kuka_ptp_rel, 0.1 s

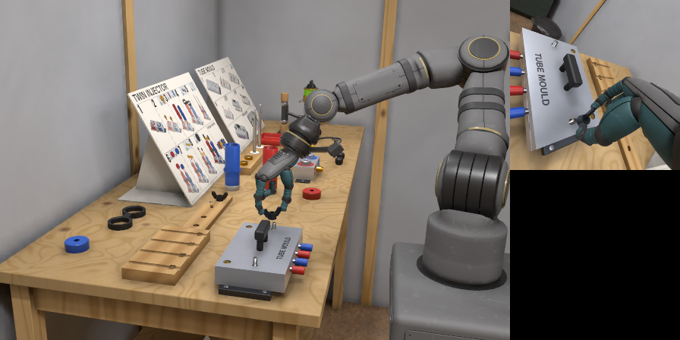R joints 106 48 97 128 -31 36 -34, 409 -52 89, 0 -1 -100, 78 62 0, 22, tips 13 15 104, 13 63 105, 5 37 53. Torso joints 465. Base. Camera 218 947 476, 21 -93 -29, -97 -23 2

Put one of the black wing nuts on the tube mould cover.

PTP_REL {A1 0.08, A2 -0.02, A3 0.12, A4 0.07, A5 0.02, A6 0.01, A7 0.05}
GRIP(7.4)
